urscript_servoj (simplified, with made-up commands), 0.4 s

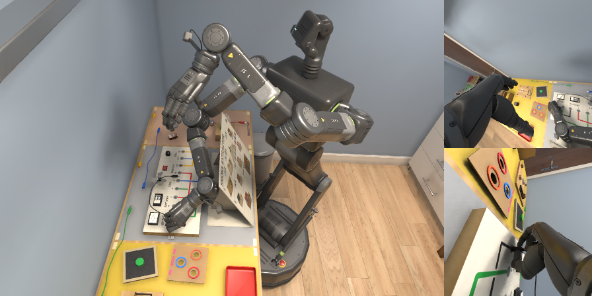R joints 57 18 -92 77 -2 -68 47, 580 -99 38, 39 -53 -75, 87 48 12, 1, tips 17 35 105, 18 59 108, 6 43 69, -10 40 61, -21 39 55. L joints 113 -4 -60 61 61 -109 56, 503 -60 576, 0 0 -100, -100 0 0, 96, tips 15 12 123, 21 -106 124, 4 -106 125, -13 -107 122, -28 -104 102. Torso joints 378. Base. Camera 881 507 1118, -48 -52 -70, -75 66 4
right: servoj([0.9896, 0.3123, -1.5975, 1.3499, -0.0330, -1.1791, 0.8259])
right: rq_move(252)
right: set_thumb([0.017, 0.035, 0.105])
right: set_index([0.018, 0.059, 0.108])
right: set_middle([0.006, 0.043, 0.069])
right: set_ring([-0.010, 0.040, 0.061])
right: set_little([-0.021, 0.039, 0.055])
left: servoj([1.9749, -0.0617, -1.0411, 1.0668, 1.0679, -1.9026, 0.9757])
left: rq_move(0)
left: set_thumb([0.015, 0.012, 0.123])
left: set_index([0.021, -0.106, 0.124])
left: set_middle([0.004, -0.106, 0.125])
left: set_ring([-0.013, -0.107, 0.122])
left: set_little([-0.028, -0.104, 0.102])
set_torso([0.378])
set_base([0.000, 0.000, 0.0000])

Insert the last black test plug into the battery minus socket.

right: servoj([1.0750, 0.4164, -1.5544, 1.5099, 0.1449, -1.0807, 0.6820])
right: rq_move(228)
right: set_thumb([0.018, 0.029, 0.107])
right: set_index([0.017, 0.065, 0.108])
right: set_middle([0.006, 0.043, 0.074])
right: set_ring([-0.010, 0.040, 0.065])
right: set_little([-0.021, 0.039, 0.060])
left: servoj([1.9739, -0.0613, -1.0417, 1.0664, 1.0676, -1.9016, 0.9750])
